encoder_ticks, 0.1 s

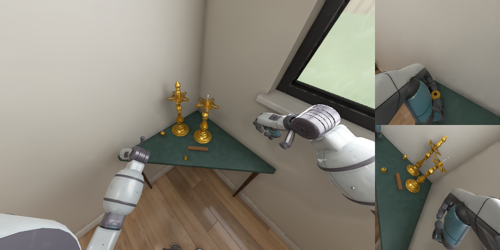R joints 23 55 -13 129 42 -75 -2, 574 -325 297, 20 -28 -94, 82 58 0, 0, tips 24 45 133, 27 71 136, 9 55 93. L joints 6 13 -1 103 -30 -79 113, 560 421 -1, 48 5 -88, 12 -99 0, 10, tips 25 -36 132, 26 -79 135, 9 -54 83. Torso joints 546. Base. Head 6 48. Camera 136 7 804, 67 7 -74, 10 -100 0
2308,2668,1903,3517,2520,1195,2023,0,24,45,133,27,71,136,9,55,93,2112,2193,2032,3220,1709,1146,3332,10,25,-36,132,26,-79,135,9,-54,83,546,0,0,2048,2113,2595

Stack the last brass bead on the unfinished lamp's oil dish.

2308,2669,1903,3517,2521,1196,2023,0,24,45,133,26,71,136,8,55,92,2107,2202,2029,3247,1726,1147,3303,0,25,-49,127,29,-64,128,9,-54,80,546,0,0,2048,2112,2595
